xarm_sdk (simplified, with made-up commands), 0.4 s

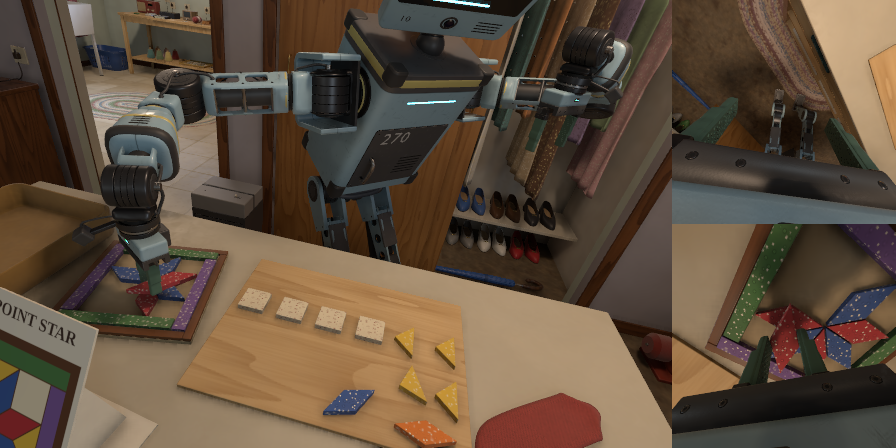R 224 -711 843, 0 0 -100, -97 -24 0, 33. L 406 149 1112, 0 0 -100, 0 -100 0, 110. Base. Camera 859 -741 1362, -69 49 -53, 52 85 11
right.set_servo_cartesian([223.7, -711.4, 843.1, -179.7, 0.1, -75.8])
right.set_gripper_position(258)
left.set_servo_cartesian([406.3, 148.8, 1112.1, 179.8, -0.1, 0.0])
left.set_gripper_position(850)
base.move(0.0, 0.0, 0.0)

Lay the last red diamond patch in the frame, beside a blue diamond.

right.set_servo_cartesian([165.0, -765.4, 831.2, -180.1, -0.3, -76.9])
right.set_gripper_position(249)
left.set_servo_cartesian([406.4, 148.8, 1111.7, 179.8, -0.1, 0.0])
